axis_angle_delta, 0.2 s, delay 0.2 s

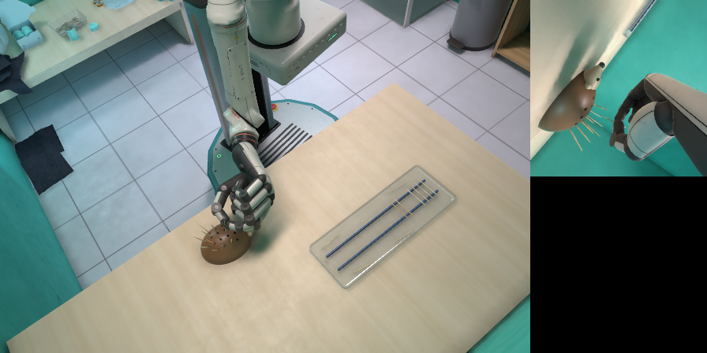R 396 -541 116, 13 -99 1, 99 13 -5, 0, tips 24 58 155, 27 73 157, 9 62 101, -14 57 90, -30 56 81. Base. Camera 821 -728 954, -44 34 -83, 73 68 -11

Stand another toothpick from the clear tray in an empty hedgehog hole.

position: 0.0 0.1 -1.0; rotation: 0.44 0.11 0.89 1.5; gripper: 0.1; thumb: 0.0 0.4 -0.2; index: 0.0 -0.3 -0.2; middle: 0.0 0.0 0.0; ring: 0.0 0.0 0.0; little: 0.1 0.0 0.1
base: 0.0 0.0 0.0
